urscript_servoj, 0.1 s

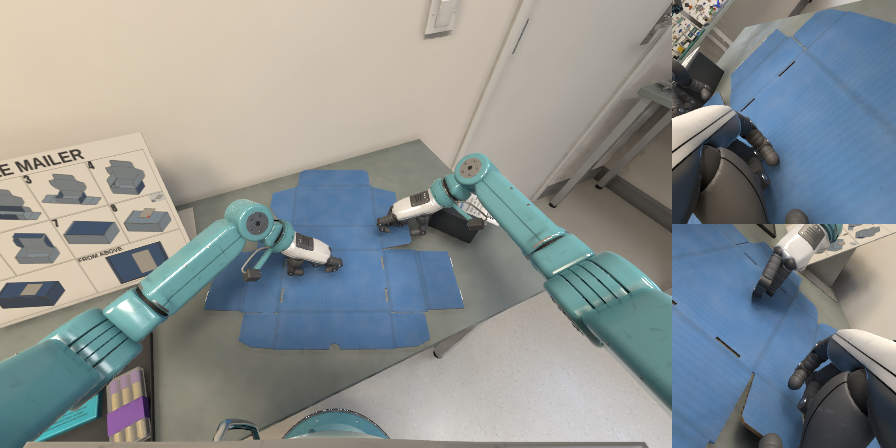R joints 53 21 -39 54 82 -75 -79, 545 -154 24, 1 10 -100, 5 99 10, 30, tips 16 16 107, 16 78 108, 6 44 74. L joints 38 19 -45 85 61 -69 -48, 451 49 -1, 1 0 -100, -10 99 0, 30, tips 16 -16 107, 16 -77 107, 6 -44 74. Torso joints 313. Base. Head 0 52. Camera 138 0 582, 62 0 -79, 0 -100 0
servoj([0.9168, 0.3716, -0.6857, 0.9454, 1.4336, -1.3091, -1.3758]) # right
rq_move(176) # right
set_thumb([0.016, 0.016, 0.107]) # right
set_index([0.016, 0.078, 0.108]) # right
set_middle([0.006, 0.044, 0.074]) # right
servoj([0.6583, 0.3381, -0.7896, 1.4854, 1.0621, -1.1957, -0.8422]) # left
rq_move(176) # left
set_thumb([0.016, -0.016, 0.107]) # left
set_index([0.016, -0.077, 0.107]) # left
set_middle([0.006, -0.044, 0.074]) # left
set_torso([0.313])
set_base([0.000, 0.000, 0.0000])
set_head([-0.0001, 0.9079])

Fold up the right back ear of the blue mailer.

servoj([0.9283, 0.3655, -0.6875, 0.9479, 1.4325, -1.3165, -1.3630]) # right
rq_move(180) # right
set_thumb([0.016, 0.017, 0.106]) # right
set_index([0.016, 0.078, 0.107]) # right
servoj([0.6512, 0.3268, -0.7942, 1.4330, 1.0751, -1.1748, -0.8875]) # left
rq_move(169) # left
set_thumb([0.012, -0.015, 0.108]) # left
set_index([0.015, -0.081, 0.109]) # left
set_torso([0.312])
set_base([0.000, 0.000, 0.0001])
